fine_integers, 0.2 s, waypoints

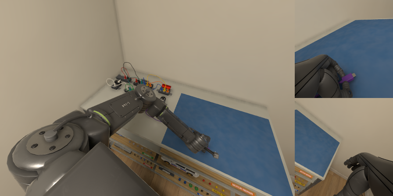R 344 -420 309, 0 0 -100, 100 1 0, 81, tips 13 -10 103, 18 89 104, 3 90 105, -11 90 102, -24 88 86. L 487 -76 -3, -1 -34 -94, -100 2 0, 3, tips 15 -27 90, 15 -49 91, 5 -37 59, -8 -34 52, -17 -33 48. Base. Head 37 46. Camera 117 46 623, 56 42 -72, 60 -80 0
34358,-42038,30942,22108,22283,66,8060,1255,-1040,10327,1774,8903,10426,333,8965,10527,-1053,8994,10216,-2366,8786,8575,48711,-7553,-312,20105,-20502,3530,341,1492,-2662,8950,1533,-4863,9104,527,-3663,5864,-821,-3392,5242,-1728,-3281,4761,0,0,0,6379,7987

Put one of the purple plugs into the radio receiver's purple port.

34354,-42017,30947,22053,22329,36,8060,1252,-1034,10329,1776,8898,10428,330,8961,10528,-1056,8989,10218,-2367,8783,8577,48615,-7468,777,20168,-20471,3613,6,1540,-3518,8666,1682,-4111,8719,530,-3665,5409,-817,-3388,4977,-1731,-3283,4499,36,-25,-2,6371,7987
